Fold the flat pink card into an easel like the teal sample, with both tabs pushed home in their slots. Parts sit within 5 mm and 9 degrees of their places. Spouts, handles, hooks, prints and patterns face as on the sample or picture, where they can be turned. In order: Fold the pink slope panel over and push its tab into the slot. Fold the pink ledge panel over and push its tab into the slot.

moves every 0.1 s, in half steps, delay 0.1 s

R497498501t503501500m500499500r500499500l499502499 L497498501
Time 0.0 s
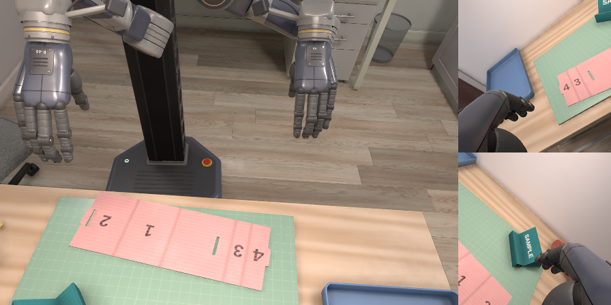C549 R440601349500600500499500400096t515488623i521606624m504606625r487607622l472604602e459601427 L539613375500600500501500600096t515512623i521394624m504394625r487393622l472396602e565613453

Rt500514502m500485501r500490501l497506496
Rt498525502m500482501r499482503l495505497
R499500504t498541501m499485502r497481502l495505497
Rt501541496m499482498r497482500l496505496 L499498504
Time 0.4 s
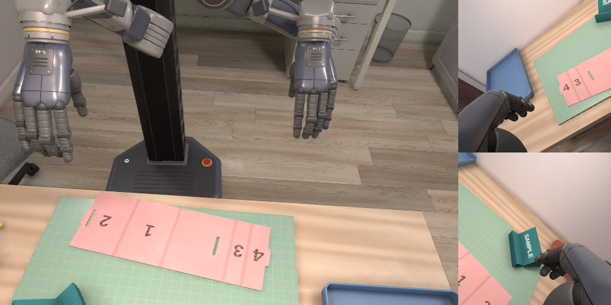C549 R440601349500600500499500400076t515507626i521606624m504591626r487593624l468609599e459601427 L539613375500600500501500600096t515512623i521394624m504394625r487393622l472396602e565613453

Rt505542488m500482497r499482499l498505496
Rt507539481m501483496r501482498l498505496
Rt508534476m501484495r502483496l499505496
Rt507527476m501484493r502484495l499505495
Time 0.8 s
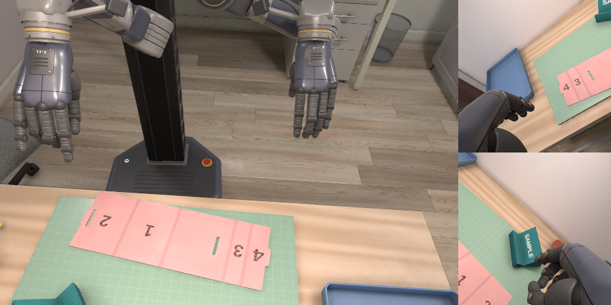C549 R440601349500600500499500400011t520561611i521606624m504569623r485569622l465614595e459601427 L539613375500600500501500600096t515512623i521394624m504394625r487393622l472396602e565613453

Rm501485493r502484494l499504495
Rm501486491r502485493l498504495
Rm500487490r502486491l498504495
Rm500488489r502487490l498504495
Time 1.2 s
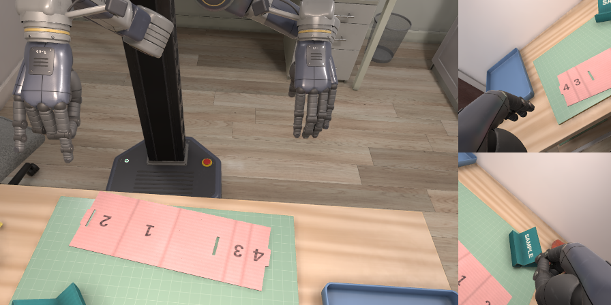C549 R440601349500600500499500400000t527581593i521606624m505549613r488548614l464617592e459601427 L539613375500600500501500600096t515512623i521394624m504394625r487393622l472396602e565613453

Rt504501498m500489489r502488490l498504495
Rm500490488r502489489l498504495
Rt505500498m500491487r501490488l499504495
R497498503t505500499m500492487r501491488l499504495
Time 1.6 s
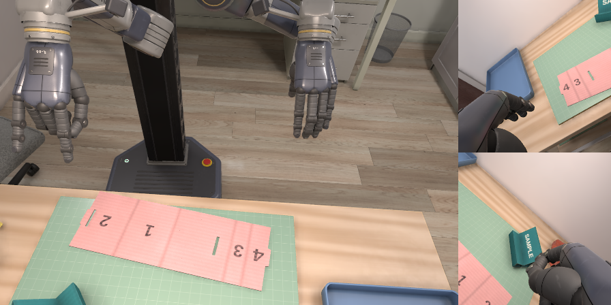C549 R440601349500600500499500400000t531581592i521606624m505534597r491532600l463619590e459601427 L539613375500600500501500600096t515512623i521394624m504394625r487393622l472396602e565613453

Rt505499500m500494488r501492487l499504495
R497498503t505500499m500498491r501495489l499504495
R497498503t504500498m500500493r501498492l499504495
Rt504501498m500501495r500500494l499504495
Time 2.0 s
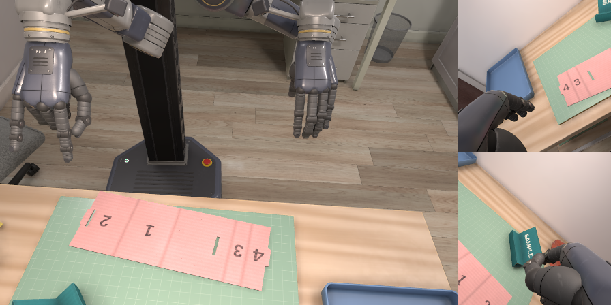C549 R440601349500600500499500400000t537581591i521606624m505528582r492523584l462622587e459601427 L539613375500600500501500600096t515512623i521394624m504394625r487393622l472396602e565613453

Rt499500499m500502495r500501495 Lt500492501m500509500r500507500
Rt493500501m500502495r500501495 Lt499482502m500518501r500516503
Rt491500501m500502495r500502495l499500500 Lt499469502m499518501r498518503
Rt492500501m500503496r500502495l500499501 Lt499462500m499515501r496518501
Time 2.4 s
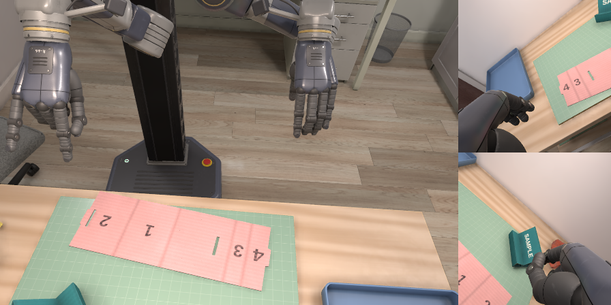C549 R440601349500600500499500400000t534581590i521606624m505530575r492524577l461625583e459601427 L539613375500600500501500600083t515499625i521394624m504407626r487405623l472396602e565613453

Rt494501500m500503496r500502496 Lt503459493m500518497r498518500
Rt495501500m500503496r499502496l501499501 Lt506459485m501517497r500518498
Rm500503496r499502496 Lt508462479m501517495r502517497
Rt498501499m500503496r500503496 Lt508468475m501516494r502517496
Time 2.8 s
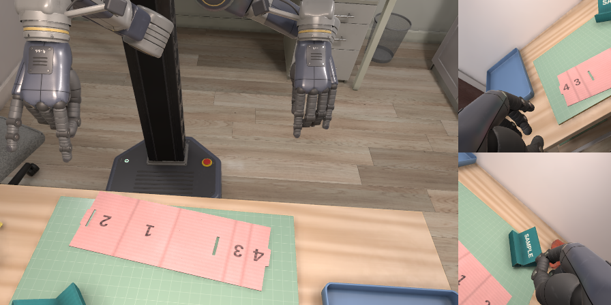C549 R440601349500600500499500400000t527581592i520607624m505534570r491527571l462624584e459601427 L539613375500600500501500600020t518447616i521394624m504429624r485428623l471396602e565613453

Rm500503496r500503496 Lt506477479m501515493r502516494
Rm500504497r500503496 Lm501514492r502516493
Rm500503497r499503496 Lt501495494m500514491r502515492
Rr499503496 Lm500513490r502514491
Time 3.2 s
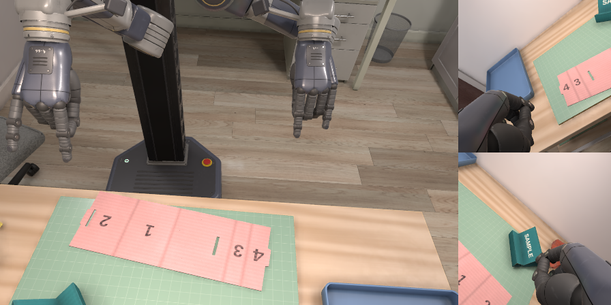C549 R440601349500600500499500400000t526581592i520607624m505539565r491531565l462624585e459601427 L539613375500600500501500600000t525419593i521394624m505449614r488450615l472396602e565613453

Rr499503496 Lm500512489r502513490
Rr500504497 Lt504499498m500510488r502512489
Rr500504497 Lm500509488r501511488
L497498503t505499498m500508487r501510488
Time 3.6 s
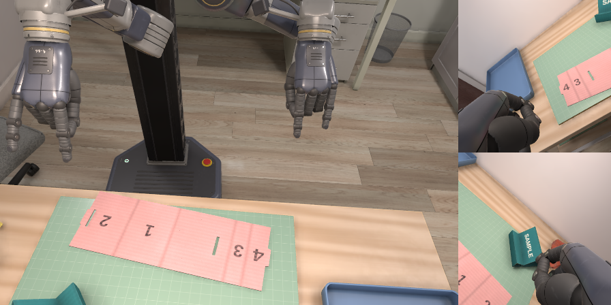C549 R440601349500600500499500400000t526581592i520607624m505540564r490536560l462624585e459601427 L539613375500600500501500600000t529420593i521394624m505465599r491467602l472396602e565613453

Lt505500499m500507487r501509487
L497498503t506501499m500504489r501505489
Lt505500499m500501492r500502492
Lt504500498m500499494r500500494
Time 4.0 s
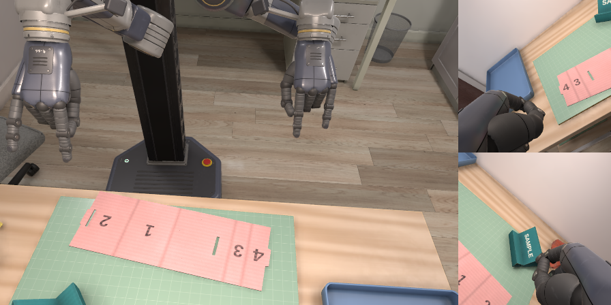C549 R440601349500600500499500400000t526581592i520607624m505540564r490538559l462624585e459601427 L539613376500600500501500600000t536419591i521394624m505472583r492477586l471396602e565613453

Lm500498495r500499495
R497494503 L497492501t494500500m500498495r500499495
R497480503e500480500 L497478501t491500501m500498495r500499495e501480498
R497462501e500464500 L499462504t492499501m500497496r500499495e499464502
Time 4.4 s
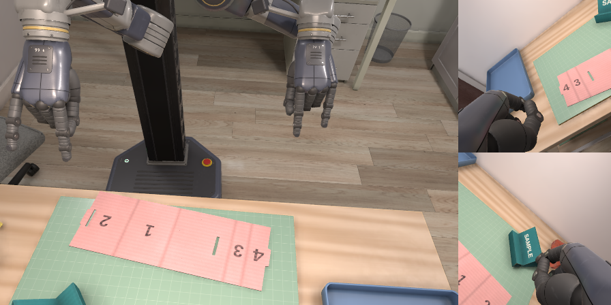C549 R440600349499600500499500400000t526581592i520607624m505540564r490538559l462624585e459601427 L539611376500600500501500600000t534419590i521394624m505470576r492476579l472398604e565613453

R499454502e500456500 L499454504t494499500m500497496r500498495e500456500
R499456504e501458498 L497454503t495499500m500497496r500498495e501458498
R497462503e500462500 L497460501m500497496r500498496e498464499
R497476501e499474502 L499476502m500497496r500498496e497476503
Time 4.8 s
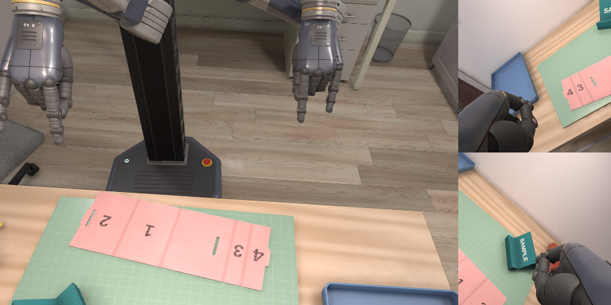C549 R440590349500600500499500400000t526581592i520607624m505540564r490538559l462624585e459592427 L539602376500600500501500600000t527419592i520393624m505466570r492474572l472398604e565604453

L497492501m500497496r499497496
Lm500497497r499497496
Lm500496497r499497496
Lr500497496
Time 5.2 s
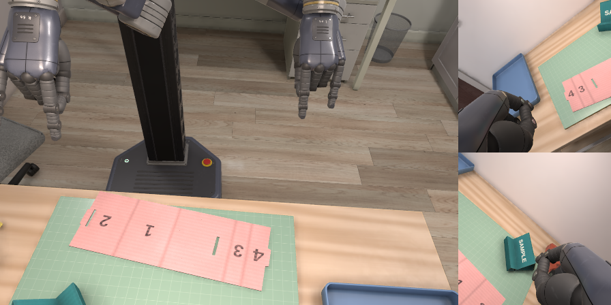C549 R440588349500600500499500400000t526581592i520607624m505540564r490538559l462624585e459589427 L539600376500600500501500600000t526419592i520393624m505462565r491470567l472398603e565601453

Lr500497496
Lr500497496 B498502499
Lr500496497 B493510497
L500498504r499496497 B485521494
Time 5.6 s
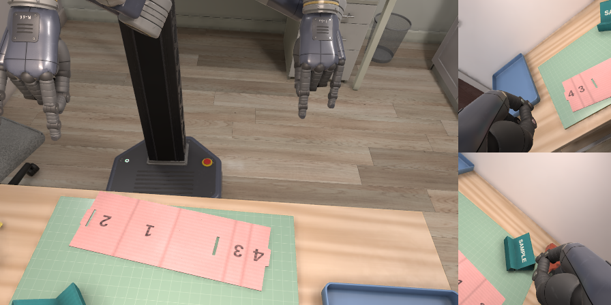C549 R440589349500600501499500400000t526581592i520607624m505540564r490538559l462624585e459589427 L539600376500600500501500600000t526419592i520393624m505459564r491466561l472398603e565600453

B478532491
B472541488
B468547487
B467548486
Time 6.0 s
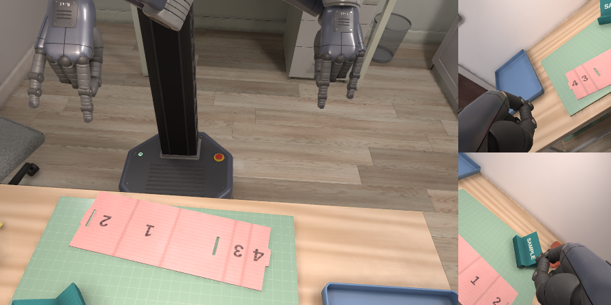C549 R452588360500600500496500400000t526581592i520607624m505540564r490538559l462624585e471589436 L552600384500600500504500600000t526419592i520393624m505459564r490463559l472398603e577601460

B468546486
B471542488
B476536490
B482526492
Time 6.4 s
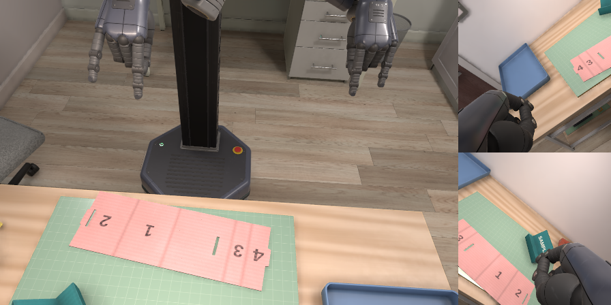C549 R468588374499600500492500400000t526581592i520607624m505540564r490538559l462624585e491589448 L569600393500600500508500600000t526419592i520393624m505459564r490463559l472397603e598600468

B489515495
hold
hold
hold
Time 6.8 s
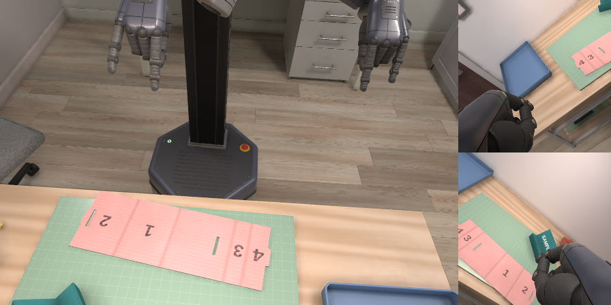C549 R473588377499600500491500400000t526581592i520607624m505540564r490538559l462624585e498589453 L573600396500600500509500600000t526419592i520393624m505459564r490463559l472397603e606600470

hold
hold
hold
hold
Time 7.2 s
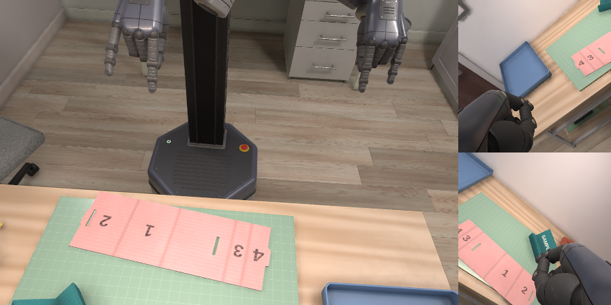C549 R472588377500600500491500400000t526581592i520607624m505540564r490538559l462624585e498589453 L573600395500600500509500600000t526419592i520393624m505459564r490463559l472397603e605600470

hold
R493506497 L490504494
R490516494 L484512485
R482528486499498497500 L475524471499502502500
